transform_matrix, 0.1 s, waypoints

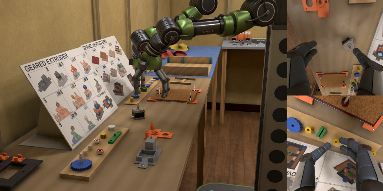R 511 -15 50, 0 0 -100, -44 90 0, 22, tips 0 -20 146, 12 18 146, -12 19 146. L 368 329 117, 0 0 -100, 99 -14 0, 94, tips 0 56 146, 12 -54 147, -12 -55 147. Base. Camera 80 1456 444, 26 -92 -28, -96 -26 -2
right matrix: -0.896 -0.443 -0.001 0.511 -0.443 0.896 -0.002 -0.015 0.002 -0.001 -1.000 0.050; gripper: 0.022; thumb: 0.000 -0.020 0.146; index: 0.012 0.018 0.146; middle: -0.012 0.019 0.146
left matrix: 0.135 0.991 0.001 0.368 0.991 -0.135 -0.003 0.329 -0.003 0.001 -1.000 0.117; gripper: 0.094; thumb: 0.000 0.056 0.146; index: 0.012 -0.054 0.147; middle: -0.012 -0.055 0.147
base: 0.000 0.000 0.000

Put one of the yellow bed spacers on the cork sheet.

right matrix: -0.896 -0.444 -0.001 0.513 -0.444 0.896 -0.002 -0.015 0.002 -0.001 -1.000 0.028; thumb: 0.000 -0.020 0.145; index: 0.012 0.019 0.146
left matrix: 0.140 0.990 -0.002 0.369 0.990 -0.140 0.000 0.329 0.000 -0.002 -1.000 0.118; index: 0.012 -0.055 0.147
